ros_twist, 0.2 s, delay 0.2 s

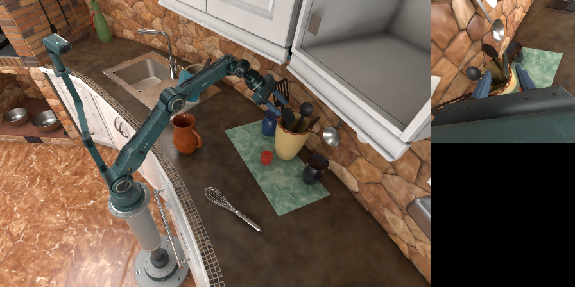R 636 -214 330, 40 -69 -60, -92 -34 -21, 52. Camera -35 -649 921, 42 54 -73, 79 -62 0

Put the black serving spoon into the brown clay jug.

twist: {linear: {x: 0.018, y: -0.033, z: -0.030}, angular: {x: 0.00, y: 0.00, z: 0.00}}
gripper: {position: 0.052}
